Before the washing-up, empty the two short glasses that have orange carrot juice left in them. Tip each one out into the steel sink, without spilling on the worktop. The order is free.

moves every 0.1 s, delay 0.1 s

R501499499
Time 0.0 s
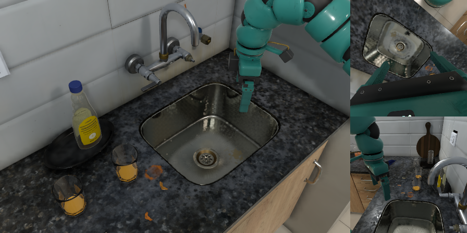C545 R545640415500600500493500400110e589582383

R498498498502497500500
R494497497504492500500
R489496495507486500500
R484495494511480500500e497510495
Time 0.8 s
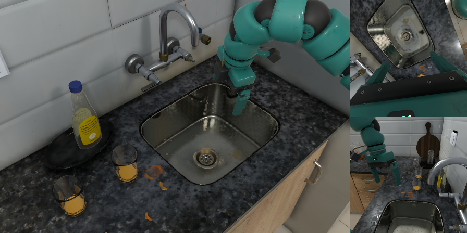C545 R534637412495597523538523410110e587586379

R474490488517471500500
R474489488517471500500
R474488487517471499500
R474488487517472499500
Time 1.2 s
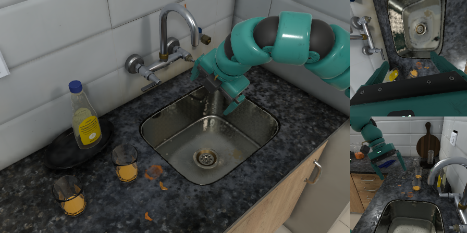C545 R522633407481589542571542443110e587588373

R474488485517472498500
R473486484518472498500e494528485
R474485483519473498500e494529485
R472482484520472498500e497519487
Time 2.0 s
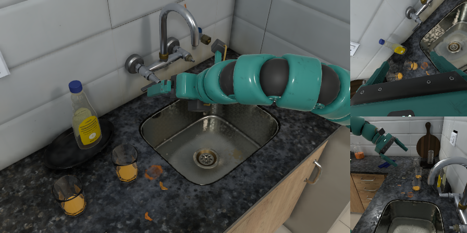C545 R499621394447564555584539537110e585598362

R476485480521476497500e500509493
R475484479522476497500e499505495
R478485481520478497500e499506496
R481487484518481498500e499504498
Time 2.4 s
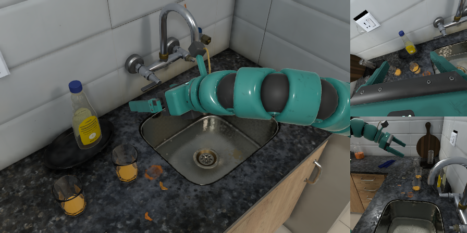C545 R488616385430550551566517573110e585601359

R486490488514486499500e500503499
R491493491510491499500e500505497
R495495494506494500500e498507497
Re499504499
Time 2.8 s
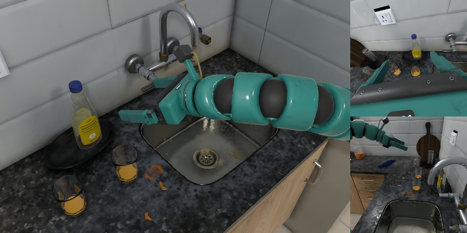C545 R482612381422543546551501586110e584603358

R501498498
hold
hold
hold
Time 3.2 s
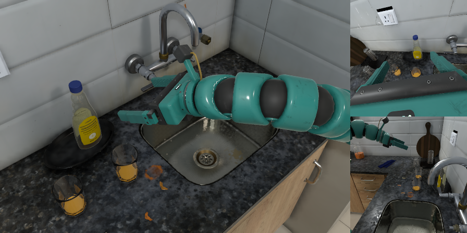C545 R482612381421542545550500587110e584604358

hold
R502498498
hold
hold
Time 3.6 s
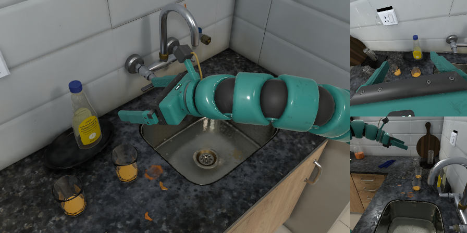C545 R482612380422542545550500587110e585604358

hold
hold
R501502499e500503500
R501507499e500508500
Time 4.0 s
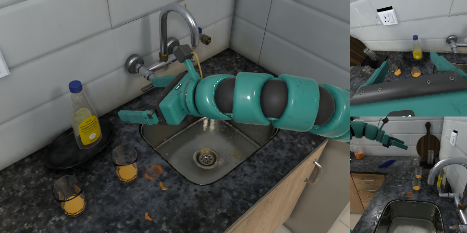C545 R482612380422542545550500587110e585604358

R501512498e500513501
R501517498e500518501
R501521499e500522500
R501525499e501524499
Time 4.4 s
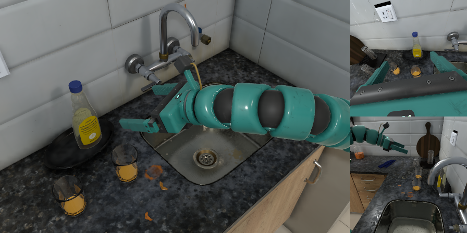C545 R482619380422542545550500587110e585609358

R501523499e501522500
R501521498e500521500
R502518498e500520500
R502517499e500519500
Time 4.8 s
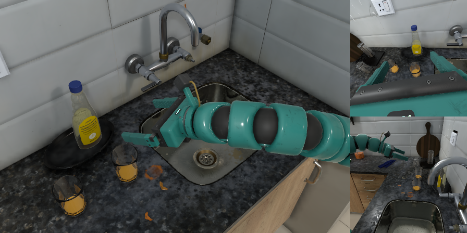C545 R482629380422542545550500587110e585619358

R501517499e500518501
R501519499e499520501
R501520499e499522500
R501519499e499521500
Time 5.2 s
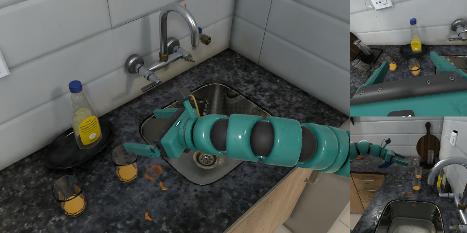C545 R482637380422542545550500587110e585627358

R501518499e499520500
R501517499e499519501
R501518499e500520501
R501520498e500521500
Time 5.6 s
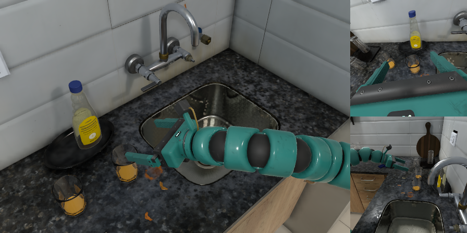C545 R482645380422542545550500587110e585636358

R501520499e500521500
R501519499e500520500
R501518499e500519500
R501517499e499518500
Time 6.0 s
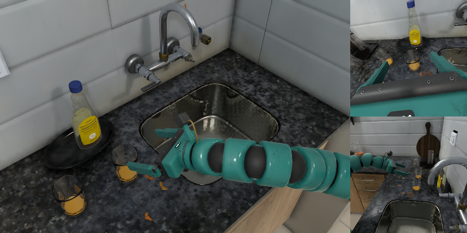C545 R482654380422542545550500587110e585644357

R501515499e499517501
R501517499e499519501
R501518499e499520501
R501516499e499519501
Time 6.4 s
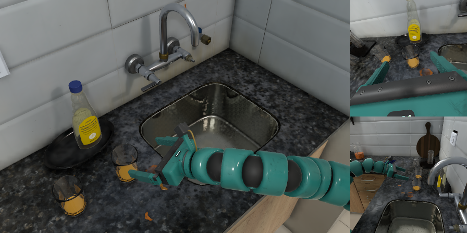C545 R482662380422542545550500587110e585652358

R501511499e498515501
R501506499e500509501
hold
hold
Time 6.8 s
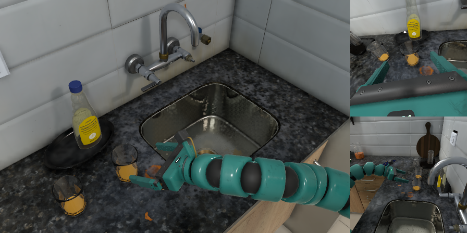C545 R482667380422542545550500587110e585659358

hold
hold
R496504502
R490511507
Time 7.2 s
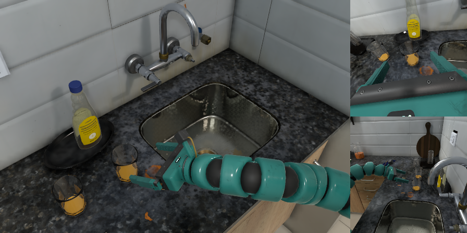C545 R482667381421542545550500587110e585659358

R483519512
R479524515
R478525515
R478523514
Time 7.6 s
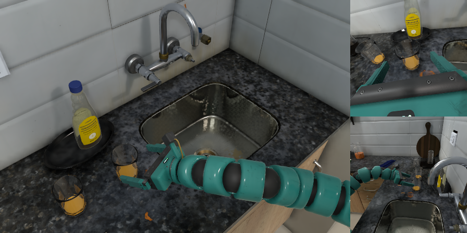C545 R474676386422543545550500587110e580661356

R481519512
R484514509500501500460
R488508506501500501460
R492505504501500501460
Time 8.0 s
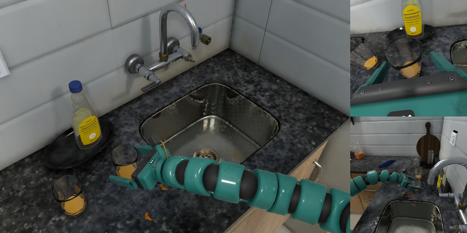C545 R465684392422543545550501587110e571663353

R497502502
R499499499500500500460
R501498499500500500460
R501499499500500500460
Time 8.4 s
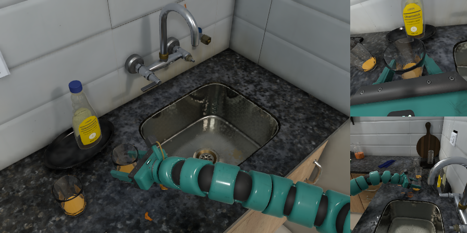C545 R464685393421542545550500587070e569664351

R501499499500500500460
R500499499500500500490
R500499499500500500490
R501499499500500500490
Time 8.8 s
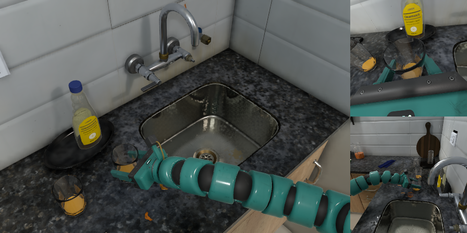C545 R464685393421542545550500587069e569664351

hold
hold
R502493500
R504486501
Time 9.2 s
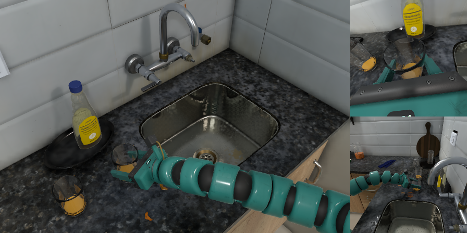C545 R464685393421542545550500587069e569664351

R509478506
R516476512500501500500
R526481520500503500500
R534486526501505500500
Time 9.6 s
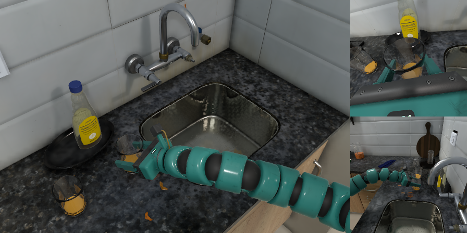C545 R469677396422543546551500586069e572660356

R538492531500507500500
R539494532500508501500
R540499533500508500500e526506516
R540501532500508500500e525511512
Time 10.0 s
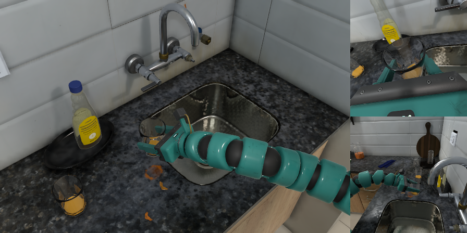C545 R485674410427542554560500580069e584658364

R538500531500508501500e524506512
R538501531500508500500e524502512
R533500526500506500500
R527499521
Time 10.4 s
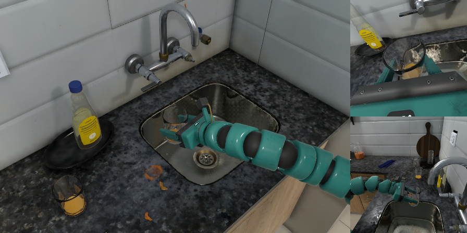C545 R500675423434542562568500573069e594661370

R520500515500502500500
R514499510
R508499504
hold
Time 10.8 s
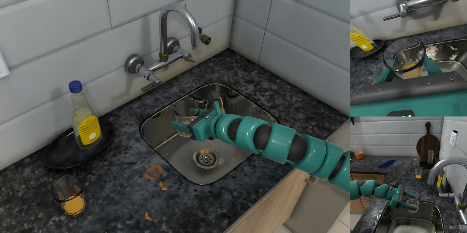C545 R507675429435543563570500571069e601660373

hold
hold
hold
R501498499496503505500
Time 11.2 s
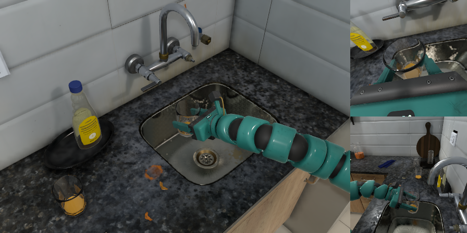C545 R508675429435543563570500571069e602660374

R501498499490507511500
R501498500482512518500
R501498500476516525500
R501497499472519530500
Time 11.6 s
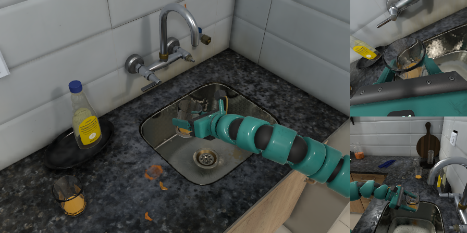C545 R508676429435543563576528559069e601663372

R500497499469521532500
R500497499469521531500
R501498499470520530500e481515482
R502499499473518528500
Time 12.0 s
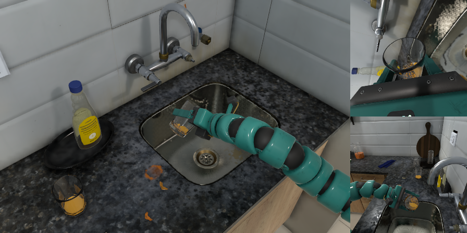C545 R508675429435542563562578511069e595670367

R501499500476516525500
R501499500479514521500
R501498499481513519500
R501498498483512518500
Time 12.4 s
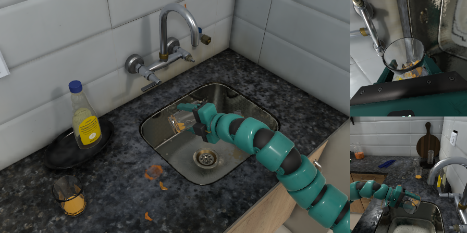C545 R508675429435542563530591470069e589674360

R501498499484511517500
R501498499483511517500
R501498499483511517500
R501498499483511517500
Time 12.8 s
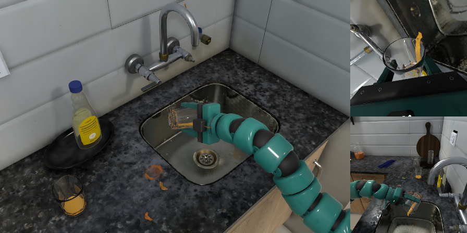C545 R508675429435542563500583444069e585675354

R501498499484511517500
R501496499488509515500e491497488
R501495499493506513500e494499489
R501494500496505512500
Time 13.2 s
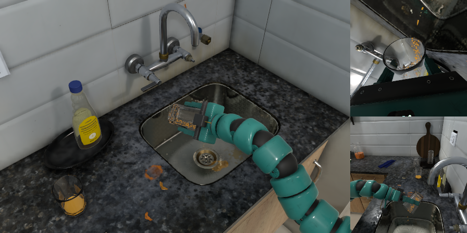C545 R508675429435541564473566430069e580673349

R501493500497504511500
R501492499498503510500
R501492499499502509500
R500492499500502508500
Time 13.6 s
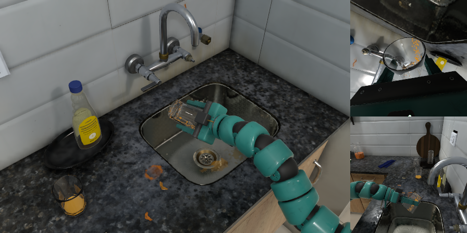C545 R508672429433533566459558429069e580674346

R500493499501502507500
R501494499501501506500
R501494499501501505500
R501495499501501504500
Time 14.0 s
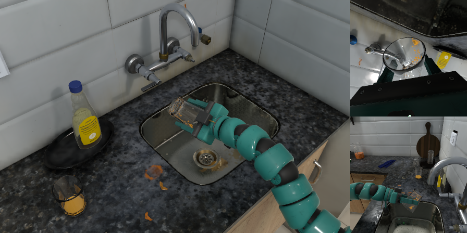C545 R508670430431527568452554430069e581675344

R500496499501500503500
R500497499500500502500
R501497499500500502500
hold
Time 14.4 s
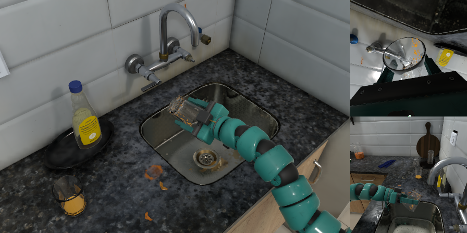C545 R507669430431524568450552431069e581676343

hold
hold
R501498499506498495500
R501498499512496488500
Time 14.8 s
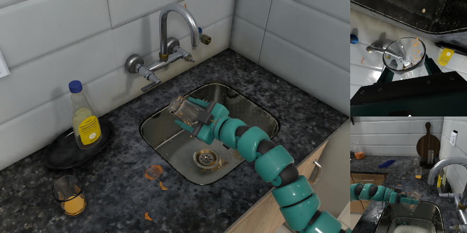C545 R507669430430523568450553431069e581676343

R500500498518494480500
R500502498523491473500
R501503498527488467500
R501503499528487464500e518497528
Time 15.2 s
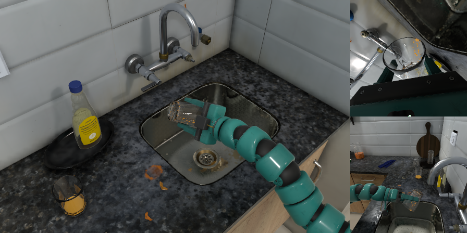C545 R507670429431526567481583448069e586678349

R500505498528486463500
R498506496527484463500
R496505494527483463500
R493505492527482463500
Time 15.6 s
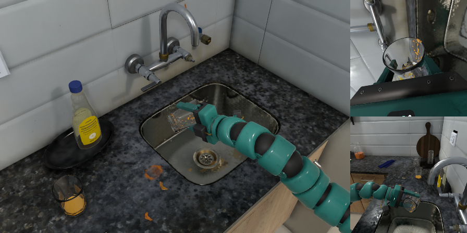C545 R507673429433536565538592489069e593675361

R489504488528480465500e501481515
R486501485529479467500e498482509
R482499482530477469500e496481507
R478497479530476471500e493480504
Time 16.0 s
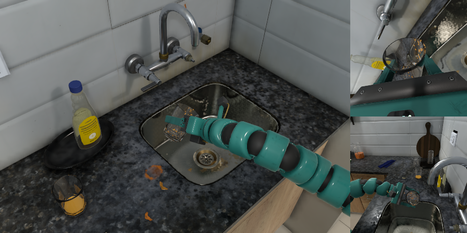C545 R501675424434542563573555540069e594667368

R473496475529476474500e487484499
R468496472526477478500e480490494
R463496467517482486500
R460498464508487494500
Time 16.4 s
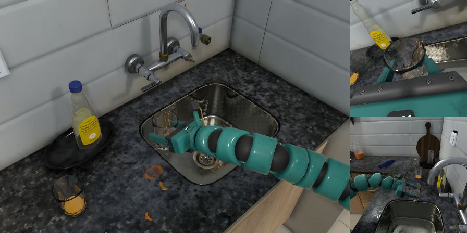C545 R488674414429542556564505577069e589660367

R459501463502490499500
R460504464500492501500
R466509469500494501500
R474513474500496500500
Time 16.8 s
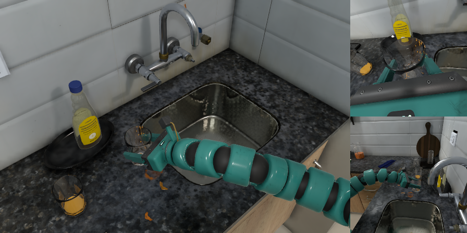C545 R471676399422542547552500585069e576660359

R484515483
R491515489
R496511494
R499508498
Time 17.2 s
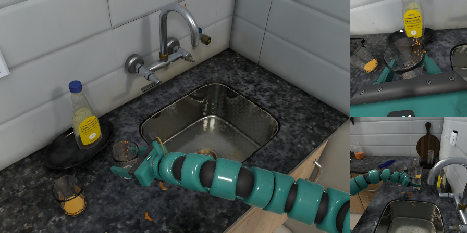C545 R464682393421542545550499587069e569662352

R501506498
R501504498
hold
hold
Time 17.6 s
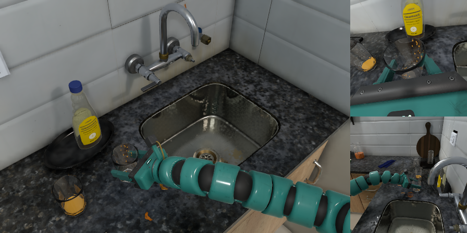C545 R464685393421542545550500587069e569664351

R501500498500500500540
R500500498500500500540
R500500498500500500540
R501500499500500500540
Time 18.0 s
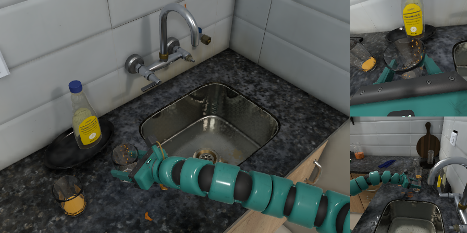C545 R464685393421542545550500587073e569664351

R501498499500500500526
R501498499
hold
hold
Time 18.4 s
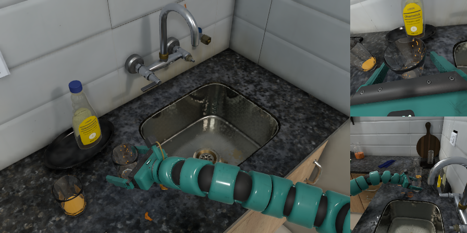C545 R464685393422542545550500587110e569664351

hold
R506493496
R511486492
R517478487
